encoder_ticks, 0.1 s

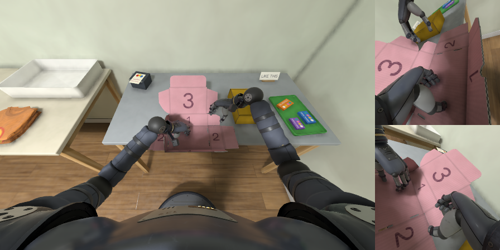R joints 29 27 -21 96 54 -79 -13, 554 -160 857, -10 12 -99, 75 66 1, 51, tips 15 14 125, 21 80 126, 4 80 126, -13 81 122, -28 83 109. L joints 19 19 -38 105 33 -70 -9, 470 32 777, 0 0 -100, -62 78 -1, 52, tips 15 -13 124, 21 -80 125, 4 -80 125, -13 -81 121, -27 -83 109. Torso joints 692. Base. Head 0 55. Camera 123 0 1392, 57 0 -82, 0 -100 0
2380,2355,1807,3137,2666,1151,1899,51,15,14,125,21,80,126,4,80,126,-13,81,122,-28,83,109,2261,2263,1618,3243,2424,1249,1945,52,15,-13,124,21,-80,125,4,-80,125,-13,-81,121,-27,-83,109,692,0,0,2048,2048,2674

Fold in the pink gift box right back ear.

2409,2364,1838,3030,2715,1164,1847,52,15,13,125,21,80,125,4,80,125,-13,81,122,-28,83,109,2255,2263,1614,3223,2423,1269,1935,53,15,-13,124,22,-80,125,4,-80,125,-13,-81,121,-27,-84,109,691,0,0,2048,2047,2674
